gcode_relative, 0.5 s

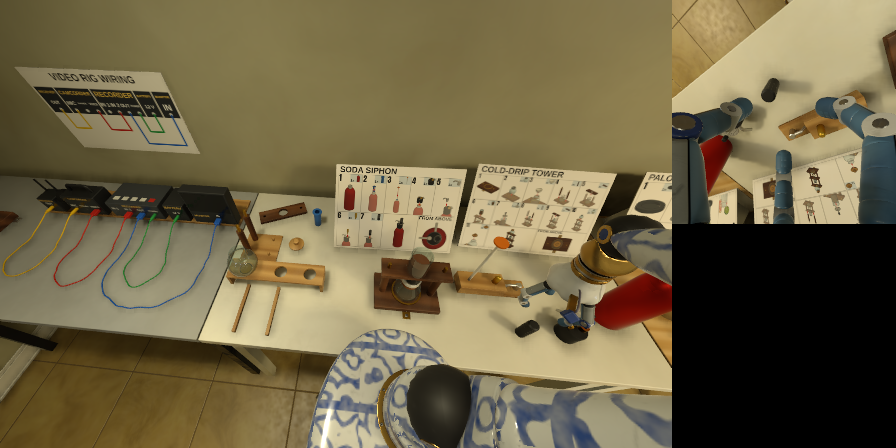R 293 -307 1028, -2 -10 -100, 89 46 -6, 67, tips 0 -42 146, 36 21 146, -36 21 147. Base. Camera 16 159 1601, 63 6 -77, 10 -100 0

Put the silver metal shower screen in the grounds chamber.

G91 G1 X15.4 Y-108.7 Z-37.2 A-2.3 B0.1 C1.0 S67.9
